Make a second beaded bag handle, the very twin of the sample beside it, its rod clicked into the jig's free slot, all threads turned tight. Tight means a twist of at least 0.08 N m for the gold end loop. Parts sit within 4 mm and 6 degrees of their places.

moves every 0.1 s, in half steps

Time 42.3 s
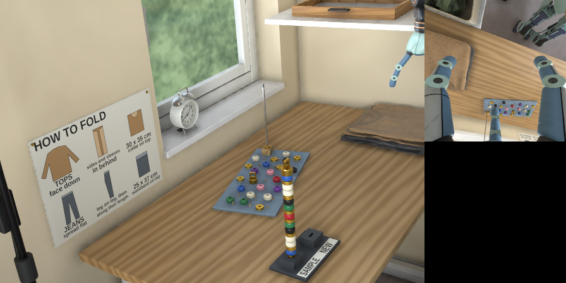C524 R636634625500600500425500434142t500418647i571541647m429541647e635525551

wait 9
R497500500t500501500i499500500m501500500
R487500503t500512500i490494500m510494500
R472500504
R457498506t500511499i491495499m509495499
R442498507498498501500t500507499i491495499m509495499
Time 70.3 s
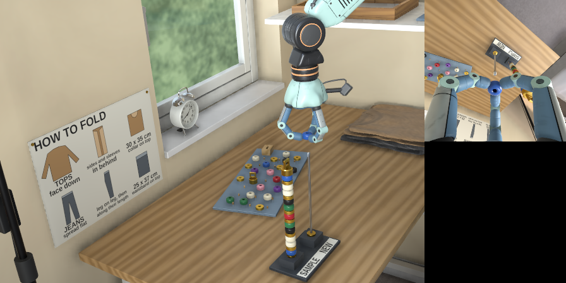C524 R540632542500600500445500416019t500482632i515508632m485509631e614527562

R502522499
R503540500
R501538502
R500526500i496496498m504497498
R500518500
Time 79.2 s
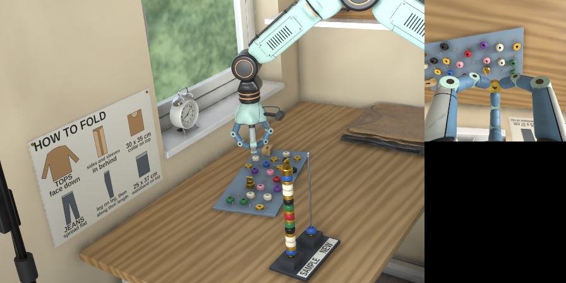C524 R512664607499600501414499450018t500482632i514508632m485508632e583557587

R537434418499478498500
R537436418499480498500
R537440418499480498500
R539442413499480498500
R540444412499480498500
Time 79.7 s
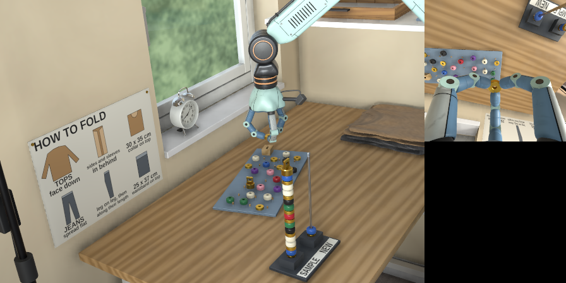C524 R523648584499600501425500434018t500482632i514508632m485508632e595540576

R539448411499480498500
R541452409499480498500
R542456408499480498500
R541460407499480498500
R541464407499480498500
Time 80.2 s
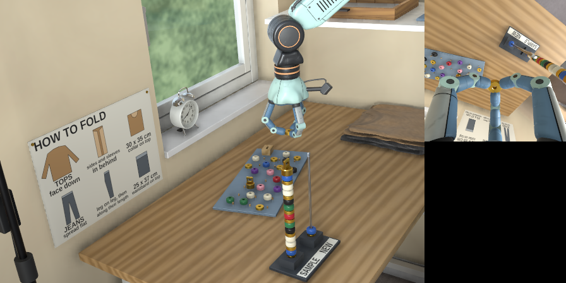C524 R532636562499600501437500422018t500482632i514508632m485508632e609530567

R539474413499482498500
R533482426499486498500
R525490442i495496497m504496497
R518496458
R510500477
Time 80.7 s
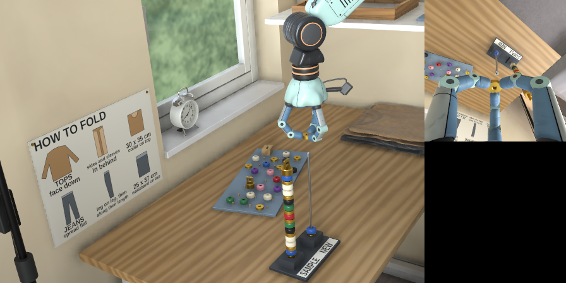C524 R541632543499600501445500416018t500482632i514508632m485508632e615527562

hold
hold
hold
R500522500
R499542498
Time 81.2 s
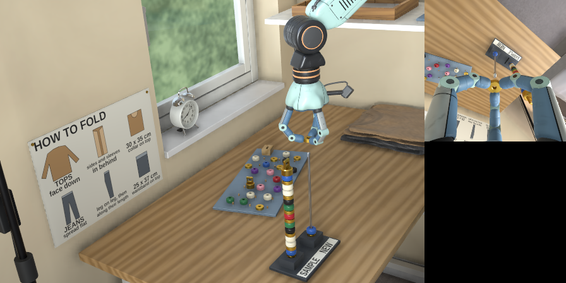C524 R541634542500600500445500417018t500482632i514508632m485508632e614527561

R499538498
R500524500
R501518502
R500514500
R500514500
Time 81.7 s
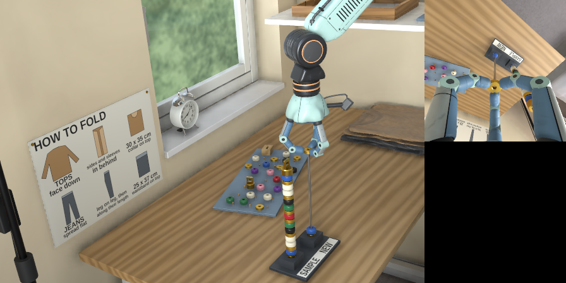C524 R541641542500600500445500417018t500482632i514508632m485508632e611529561

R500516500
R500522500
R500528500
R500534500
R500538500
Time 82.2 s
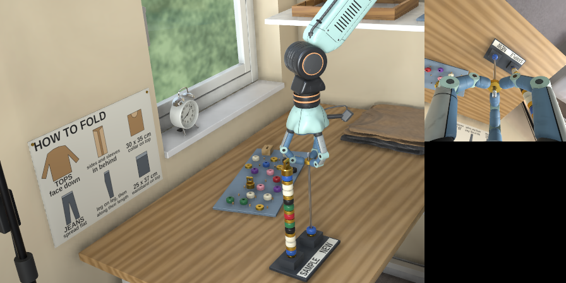C524 R541649542500600500445500417018t500482632i514508632m485508632e607531560

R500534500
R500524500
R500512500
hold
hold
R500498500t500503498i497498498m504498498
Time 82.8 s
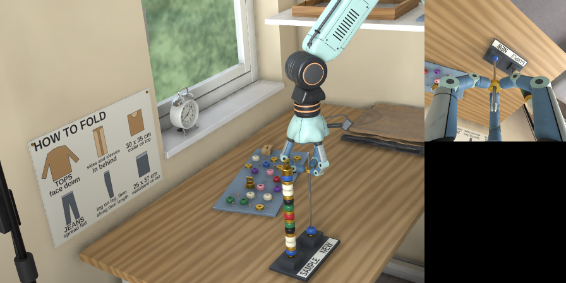C524 R541653542500600500445500417018t500482632i514508632m485508632e604533559

R500494500t500501500i499499500m501499500
R500482500t500499500i501500500m499500500
R501468502t500497500i503502500m497501500
R501450502t500495500i504503500m496503500
R501434504t500493500i507504500m494504500
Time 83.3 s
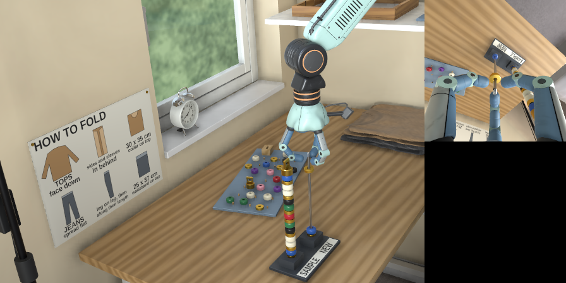C524 R541644542499600500445500416026t500478633i517510632m482510632e608530560

R500422520500498500500t500496500i505503500m496503500
R499418541499494498500
R495436568499490498500m499501500
R489464590502490499500
R485492601502490499500
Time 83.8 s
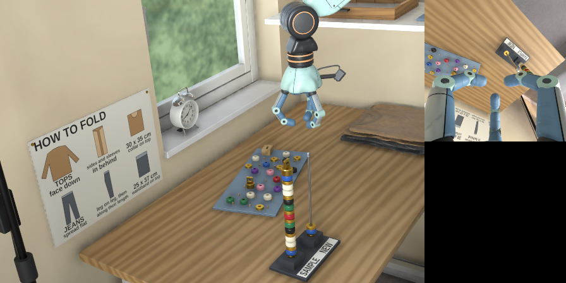C524 R540629556500600499450499413034t500475632i522513632m478512632e617526566

R482510603502488499500
R482524603500488500500
R481532602501488502500
R481538599503488500500
R480542597503488500500
